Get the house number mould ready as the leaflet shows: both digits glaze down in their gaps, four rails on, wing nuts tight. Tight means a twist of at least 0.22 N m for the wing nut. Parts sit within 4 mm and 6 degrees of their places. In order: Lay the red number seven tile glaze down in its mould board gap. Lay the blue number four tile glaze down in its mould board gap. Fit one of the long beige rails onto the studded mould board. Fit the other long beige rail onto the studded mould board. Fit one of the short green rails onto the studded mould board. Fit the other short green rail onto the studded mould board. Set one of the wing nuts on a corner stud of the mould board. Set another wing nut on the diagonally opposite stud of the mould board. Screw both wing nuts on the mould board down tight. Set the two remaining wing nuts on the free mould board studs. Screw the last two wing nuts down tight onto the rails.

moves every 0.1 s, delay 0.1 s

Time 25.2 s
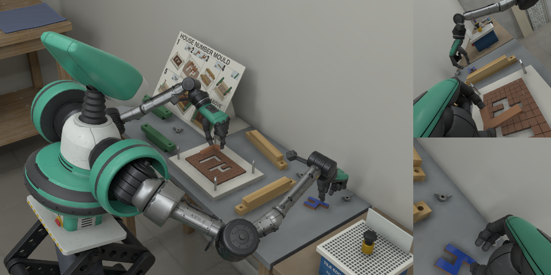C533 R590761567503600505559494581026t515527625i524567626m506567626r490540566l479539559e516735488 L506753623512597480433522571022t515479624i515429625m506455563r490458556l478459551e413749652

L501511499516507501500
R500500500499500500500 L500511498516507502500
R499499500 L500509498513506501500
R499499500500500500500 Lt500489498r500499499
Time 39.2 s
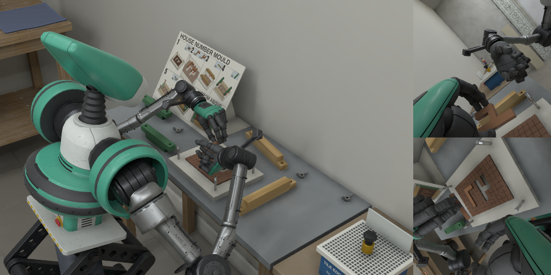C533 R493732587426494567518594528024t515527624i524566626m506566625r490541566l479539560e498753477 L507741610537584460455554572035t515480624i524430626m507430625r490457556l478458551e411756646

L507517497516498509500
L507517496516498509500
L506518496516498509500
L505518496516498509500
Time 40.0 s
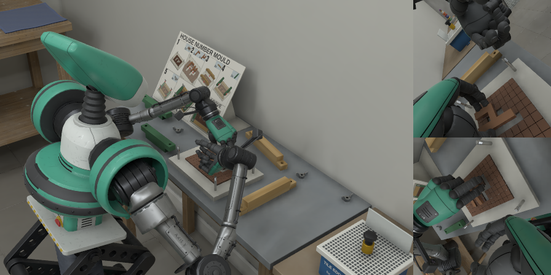C533 R493732587426494567518594528024t515527624i524566626m506566625r490541566l479539560e498753477 L511758610513599505443504582035t515480624i524430626m507430625r490457556l478458551e422747648

L500500500501500501500
hold
L499500500500500500500t502487498
L500502499
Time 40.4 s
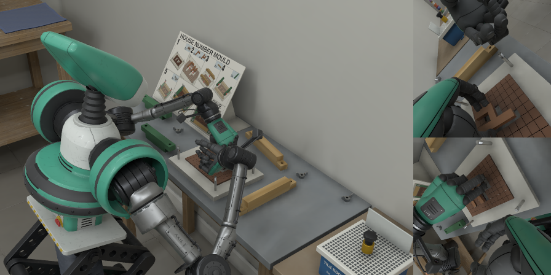C533 R493732587426494567518594528024t515527624i524566626m506566625r490541566l479539560e498753477 L511758610512599508443501582035t515480624i524430626m507430625r490457556l478458551e422746648

L500507499499500500500
L500509499
L500509499
L500506499
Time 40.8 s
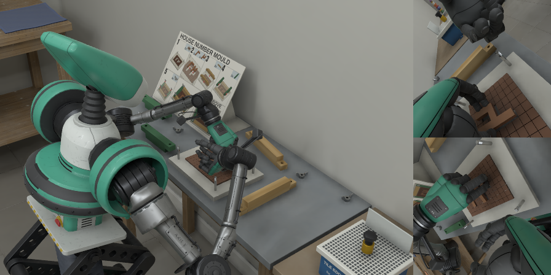C533 R493732587426494567518594528024t515527624i524566626m506566625r490541566l479539560e498753477 L512761609512599507443501582036t516480624i524430626m507430625r490457556l478458551e421748648

L500503500
hold
hold
hold
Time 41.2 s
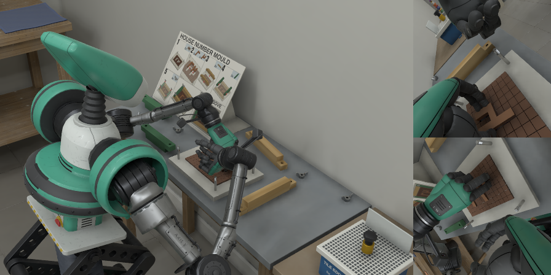C533 R493732587426494567518594528024t515527624i524566626m506566625r490541566l479539560e498753477 L512763609512599507443501582035t516480624i524430626m507430625r490457556l478458551e421748648

L500495500
L500491500
hold
hold
L500499500
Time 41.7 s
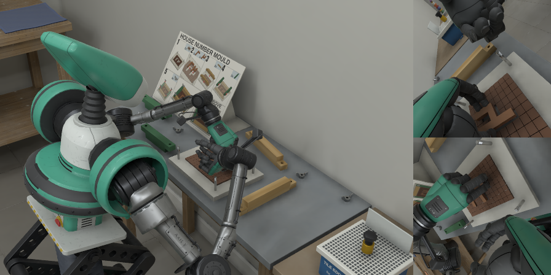C533 R493732587426494567518594528024t515527624i524566626m506566625r490541566l479539560e498753477 L512760609512599507443501582036t516480624i524430626m507430625r490457556l478458551e422747648

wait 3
L500501499500501501500
L500504500
L500504500
L500504500
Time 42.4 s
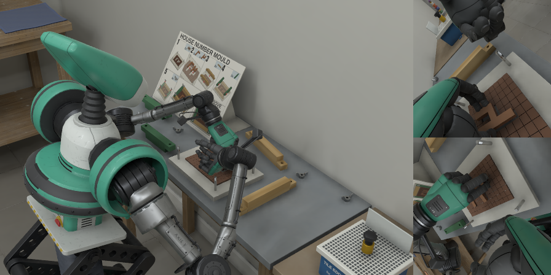C533 R493732587426494567518594528024t515527624i524566626m506566625r490541566l479539560e498753477 L512761609511599507443501582036t516480624i524430626m507430625r490457556l478458551e422747648

hold
hold
hold
Rt500494500i500506499m500506500 Lt500493499i499504499m500503499
Rt500490500i500511499m500511500 L500500500t500501500i500501500m500501500
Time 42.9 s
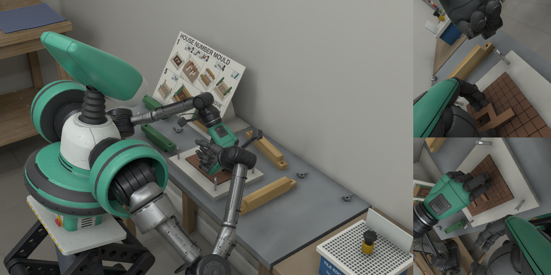C533 R493732587426494567518594528024t515527624i524566626m506566625r490541566l479539560e498753477 L512762609511599507443501582036t516480624i524430626m507430625r490457556l478458551e422748648

Ri500510500 Li500499500m500499500
Lt500501500i500498500m500498500
Lt500501500i500497500m500497500
Lt500502500i500497500m500497500
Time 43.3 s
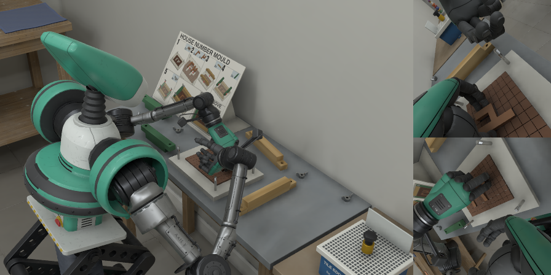C533 R493732587426494567518594528044t515518624i524577625m506577625r490541566l479539560e498753477 L512762609511599507443501582039t516483625i524428626m507428625r490457556l478458551e422748648

Lt500506500i500492500m500492500r500501504l500501503
Lt499504500
Lt499502500r500502507l501502506
Ll500501504
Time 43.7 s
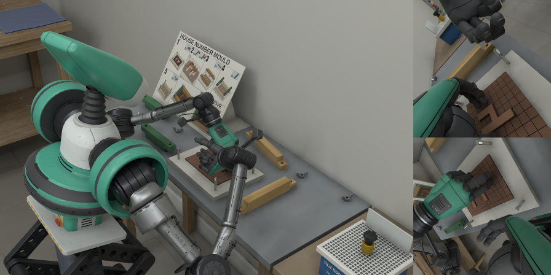C533 R493732587426494567518594528045t515517624i524577625m506577625r490541566l479539560e498753477 L512762609511599507443501582051t516487625i524421626m507421625r490458559l478459553e422748648

Lr499500504l500500503
Lr500500502l500500502
L499493500r500500502
L499482500500497499500
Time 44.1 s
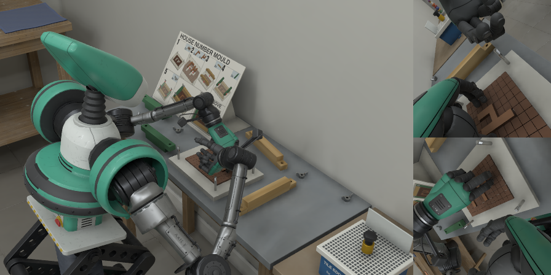C533 R493732587426494567518594528045t515517624i524577625m506577625r490541566l479539560e498753477 L512762609511599507443501582052t515487625i524420626m507420625r490459564l478460558e422747648

L498474503499492497500l501500501
L495473507497487495500r500501501
R503501504499499496500 L491473512496484494500
R511503512498498490500 L487474516496483494500l500501501
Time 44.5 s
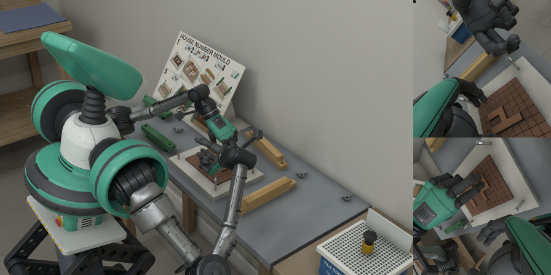C533 R494732587426494567518594528045t515517624i524577625m506577625r490541566l479539560e499753478 L510752611515599506432506573052t515487625i524420626m507420625r490460566l479460559e419746651

R519504518497497486500 L484476521497483495500
R523506521497497483500 L482479525497483495500
R524506523497497482500 L480479527496483494500
R524505524497497482500 L478480528496483494500
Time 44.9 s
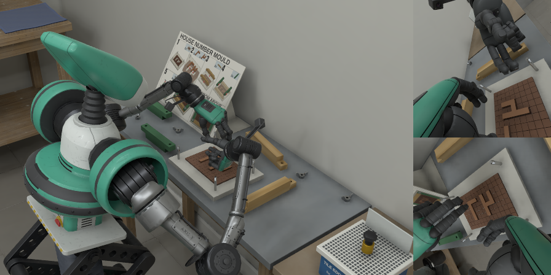C533 R502735595424514563537589526045t515517624i524577625m506577625r490541566l479539560e508749489 L504742621522597505417516553052t515487625i524420626m507420625r490460566l479461559e408747655

R525505525497497482500 L478480529497483495500
R526506525497497482500 L478480530497483495500
R527506525497497482500 L479481528497484495500
R526506526497497482500 L481483524497485495500
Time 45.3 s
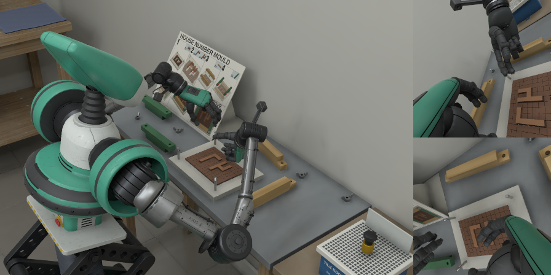C533 R513738605427536558558578524045t515517624i524577625m506577625r490541566l479539560e514744501 L494733634529595507408526529052t515487625i524420626m507420625r490460566l479461560e395746659

R526505526497497482500 L485484520497487496500
R526506526497497482500 L489487516498490497500
R525506525497497482500 L493491509499493498500
R524506525498497482500 L497496504
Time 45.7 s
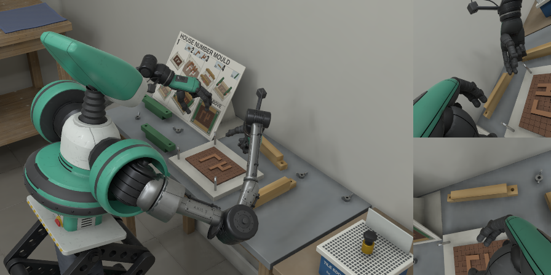C533 R525742616436557552575561525045t515517624i524577625m506577625r490541566l479539560e518738513 L489727642534594509406533512052t515487625i524420626m507420625r490460566l479461560e390745660

R524506524498497482500
R523507523497497482500
R521507522497497482500
R519507522498497481500
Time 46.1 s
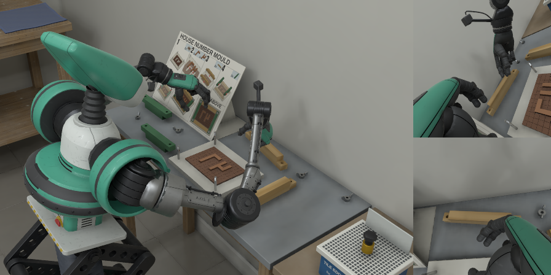C533 R536745626451575545587541527045t515517624i524577625m506577625r490541566l479539560e519733522 L488726642534594509406533510052t515487625i524420626m507420625r490460566l479461560e390745660

R518508520498497481500
R516508518498497482500
R514508516498497482500
R512509515498497482500
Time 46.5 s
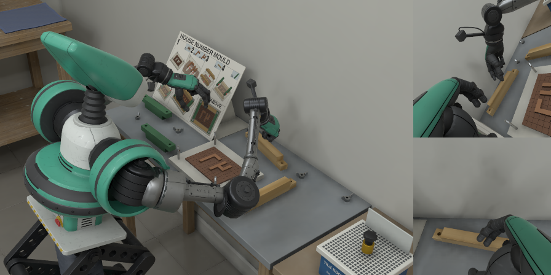C533 R545749634471587540594517531045t515517624i524577625m506577625r490541566l479539560e518731528 L488726642534594509406533510052t515487625i524420626m507420625r490460566l479461560e390745660

R509509513497497482500
R507509510497497482500
R504510508498496482500
R502511505498496483500
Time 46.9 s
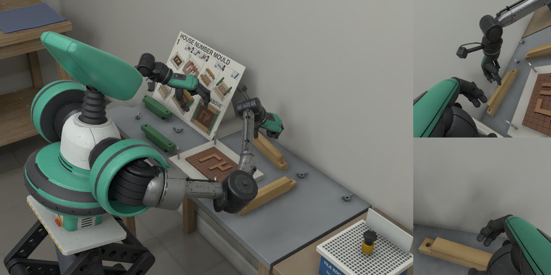C533 R550753639494594534593493535045t515517624i524577625m506577625r490541566l479539560e517731531 L488726642534594509406533510052t515487625i524420626m507420625r490460566l479461560e390745660

R500508502498497487500
R500503501499499493500
hold
hold
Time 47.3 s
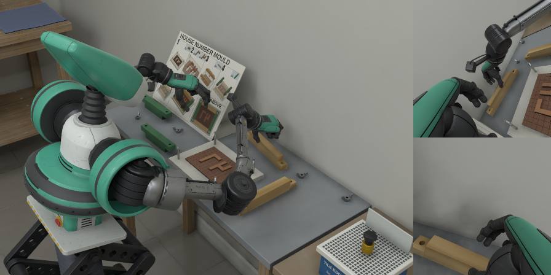C533 R551756640508594532590480539045t515517624i524577625m506577625r490541566l479539560e517732531 L488726642534594509406533510052t515487625i524420626m507420625r490460566l479461560e390745660

hold
R502508500
R503515501e499502499
R503518501
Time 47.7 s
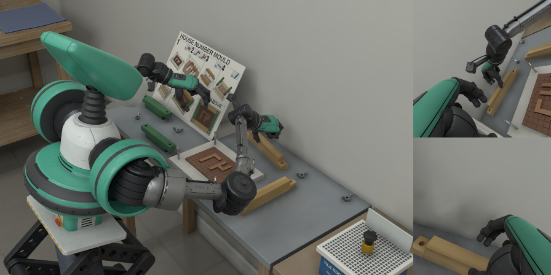C533 R551758640508594532590480539045t515517624i524577625m506577625r490541566l479539560e517732531 L488726642534594509406533510052t515487625i524420626m507420625r490460566l479461560e390745660

R502515500
R500514500
R500510500
R500505500
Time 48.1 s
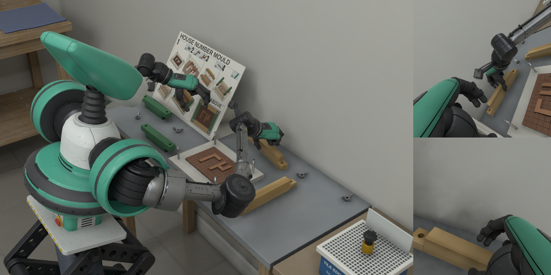C533 R552765641508594532590480539045t515517624i524577625m506577625r490541566l479539560e516734531 L488726642534594509406533510052t515487625i524420626m507420625r490460566l479461560e390745660

hold
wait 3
Rt500505500i500495500m500495500
hold
Ri500495500m500495500
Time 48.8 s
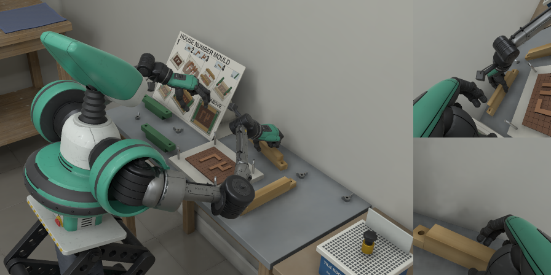C533 R552766641508594532590480539040t515519624i524575625m506575625r490541566l479539560e516735531 L488726642534594509406533510052t515487625i524420626m507420625r490460566l479461560e390745660

Rt500504500i500495500m500495500
Ri500495500m500495500
Rt500503500i500495500m500495500
Rt500503500i500495500m500495500
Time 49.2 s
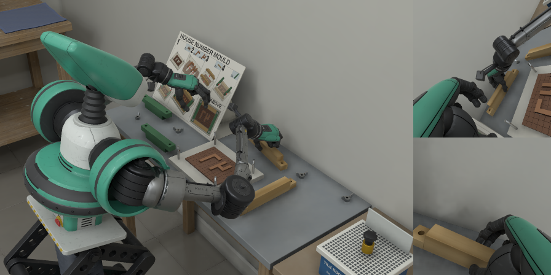C533 R552766641508594532590480539030t515524624i524568625m506568625r490541566l479539560e516734531 L488726642534594509406533510052t515487625i524420626m507420625r490460566l479461560e390745660

Rt500503500i500495500m500495500
Rt500499500i500494500m500498500
Rt500507499i499496499m500497499r500500499l500500499
Rt501517496i499493498m500494497r500500497l500500498
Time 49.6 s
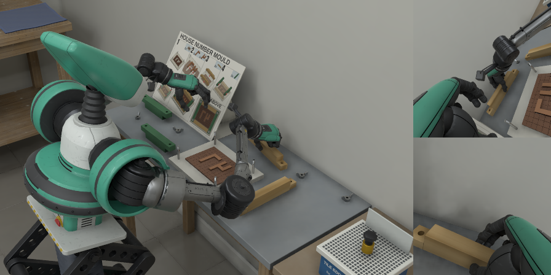C533 R552765641508594532590480539026t515523624i524564626m506565626r490541566l479539560e516734531 L488726642534594509406533510052t515487625i524420626m507420625r490460566l479461560e390745660

Rt502525493i499491497m500491496l501500497
Rt502523493i499490496r500500497
Rt502523493i498488496m499489496r500500497l501501497
hold
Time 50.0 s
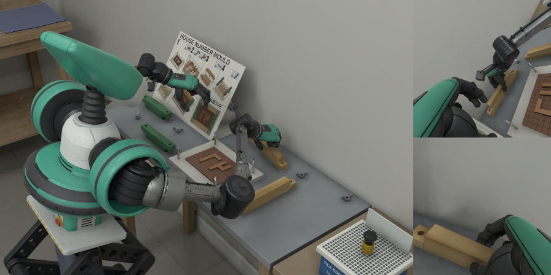C533 R552766641507594532590480539023t515526624i524564625m507565625r490541563l479539557e516734531 L488726642534594509406533510052t515487625i524420626m507420625r490460566l479461560e390745660

Rr500500497l500500498
Rm500489496r500500497l500500498
R500494499
R500484499r500501497l500501498
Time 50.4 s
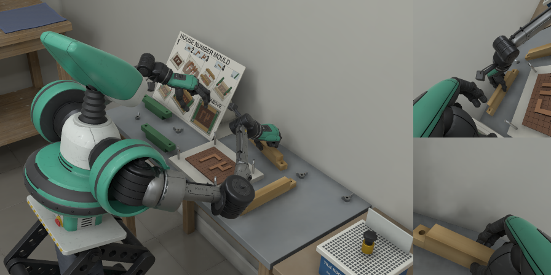C533 R552765641507594532590480539023t515526624i523564625m506564625r490540559l479540554e516734530 L488726642534594509406533510052t515487625i524420626m507420625r490460566l479461560e390745660

R497471498500499500500
R492462496500498501500
R485459492500497501500r499501499l500501499e508485494
R477461488499496501500
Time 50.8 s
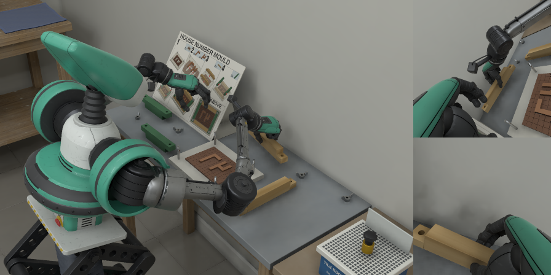C533 R550753639506594532589480540023t515526624i523564625m506564625r490541557l479540552e518730529 L488726642534594509406533510052t515487625i524420626m507420625r490460566l479461560e390745660

R470468484499495501500
R465476482500495501500r500501499l500501499
R463485481499496501500
R465493481499496501500e503501487
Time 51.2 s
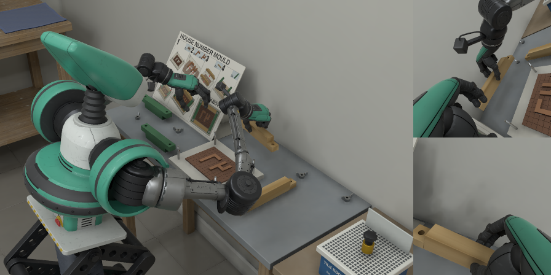C533 R536740633503595532587481546023t515526624i523564625m506564625r490542556l478542551e520728524 L488726642534594509406533510052t515487625i524420626m507420625r490460566l479461560e390745660

R469500484499496501500e502502487
R474506487499496501500e500505489
R481509491499496501500e499506491
R489513494499497501500e499507492
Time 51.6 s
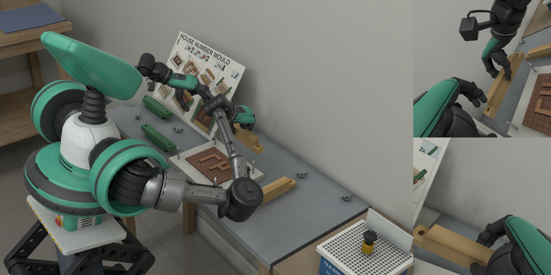C533 R524741626501595531584482551023t515526624i523564625m506564625r490543556l478542551e521730519 L488726642534594509406533510052t515487625i524420626m507420625r490460566l479461560e390745660

R494510497500498501500e500505494
hold
hold
R500499500
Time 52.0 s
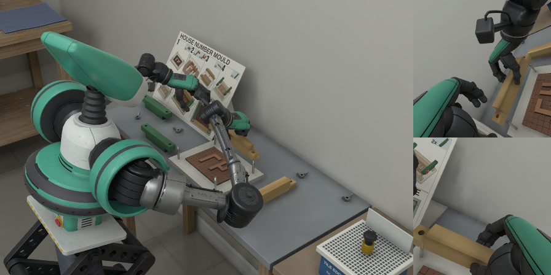C533 R521745625499595531583483553023t515526624i523564625m506564625r490543556l478542551e521731518 L488726642534594509406533510052t515487625i524420626m507420625r490460566l479461560e390745660

hold
R501502499499500500500
R503506499498500501500
R503508500
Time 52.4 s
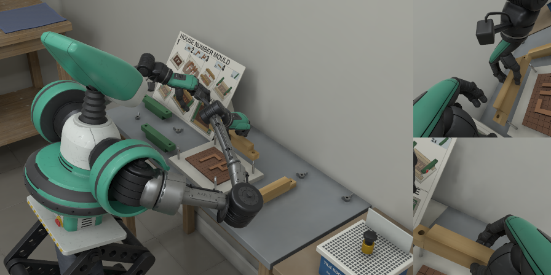C533 R522746625498595530583485554023t515526624i523564625m506564625r490543556l478542551e520731518 L488726642534594509406533510052t515487625i524420626m507420625r490460566l479461560e390745660

R501509500
R500506499t503524492i499489497
R500502499
hold
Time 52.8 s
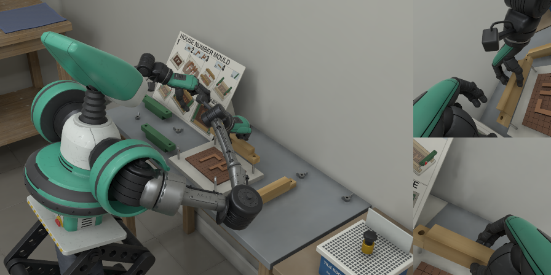C533 R523749625498596529583485554023t515526624i524564625m506564625r490543556l478542551e520732517 L488726642534594509406533510052t515487625i524420626m507420625r490460566l479461560e390745660

hold
R499503500
R499506500
R499507500
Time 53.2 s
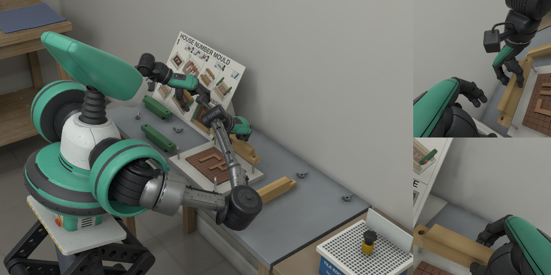C533 R522750625498596529583485554023t515526624i524564626m506564625r490543556l478542551e520733517 L488726642534594509406533510052t515487625i524420626m507420625r490460566l479461560e390745660

R500506500
R500503500
hold
hold
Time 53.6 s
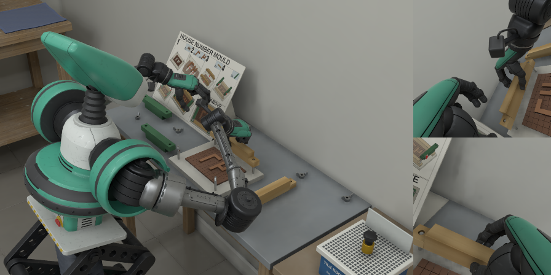C533 R522752625498596529583485554023t515526624i524564626m506564625r490543556l478542551e520734516 L488726642534594509406533510052t515487625i524420626m507420625r490460566l479461560e390745660

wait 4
R499506499
R500513499
R500517499
R501516500
